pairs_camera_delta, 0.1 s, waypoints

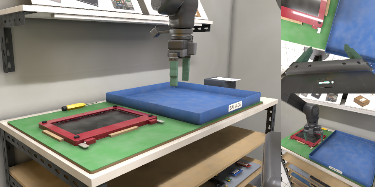R 122 -44 835, 1 98 19, 42 -18 89, 110. Base. Camera 1064, 0 -98 -20

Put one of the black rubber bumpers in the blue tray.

position x=-20 y=+12 z=+3 rotation rx=+0.1 ry=+0.0 rz=+0.0 grip=-40 | base forward=+0 left=+0 turn_left=+0.0
